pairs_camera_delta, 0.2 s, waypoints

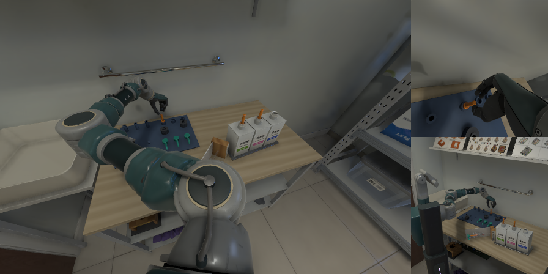R -264 -153 798, 0 71 71, 41 -65 64, 22, tips 15 28 124, 23 65 125, 7 65 125, -10 40 66, -22 39 59. Base. Head -84 45. Camera 566, 0 -70 -71

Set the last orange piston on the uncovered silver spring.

position x=+1 y=+19 z=+19 grip=-18 thumb thumb_x=+0 thumb_y=+9 thumb_z=+0 index index_x=+0 index_y=-10 index_z=+0 middle middle_x=+0 middle_y=-10 middle_z=+0 ring ring_x=+0 ring_y=+0 ring_z=-1 little little_x=+0 little_y=+0 little_z=-1 | base forward=+0 left=+0 turn_left=+0.0 | head pan=+0.3 tilt=+0.0
